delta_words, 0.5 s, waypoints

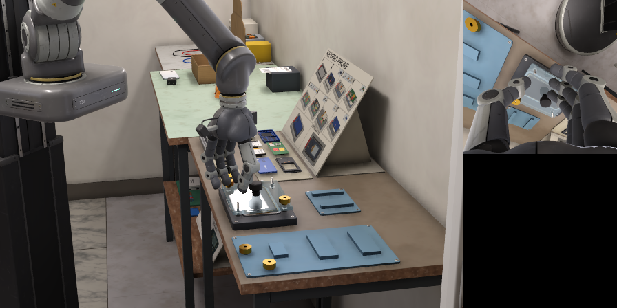R -8 621 1653, -1 100 0, -63 -1 78, 35, tips 0 -30 176, 30 28 178, 0 28 178, -30 28 178. Camera 1523, -1 32 95, 100 2 0

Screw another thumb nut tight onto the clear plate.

R right 11 near 92 ccw 54 open 1t500499499i500499500m500500500r500499500
